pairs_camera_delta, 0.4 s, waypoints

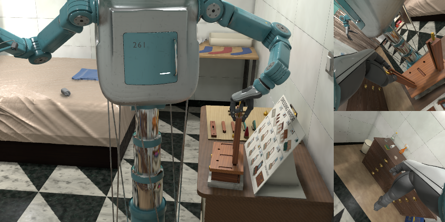R -574 -47 1260, -1 92 38, 19 38 -91, 96, tips 15 -12 123, 21 106 124, 4 106 125. L 268 28 1420, -7 93 37, 98 13 -14, 7, tips 16 -31 124, 15 -61 125, 7 -45 63. Base. Camera 832, 1 -93 -38

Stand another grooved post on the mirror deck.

R: position x=+0 y=+1 z=+0 rotation rx=+0.1 ry=-0.2 rz=-0.1 thumb thumb_x=+0 thumb_y=+0 thumb_z=+0 index index_x=+0 index_y=+0 index_z=+0 | L: position x=+1 y=+7 z=+4 rotation rx=+0.2 ry=-0.1 rz=+0.1 grip=-7 thumb thumb_x=+4 thumb_y=-36 thumb_z=-17 index index_x=+8 index_y=+36 index_z=-19 middle middle_x=+0 middle_y=+0 middle_z=+0 | base forward=+0 left=+0 turn_left=+0.0
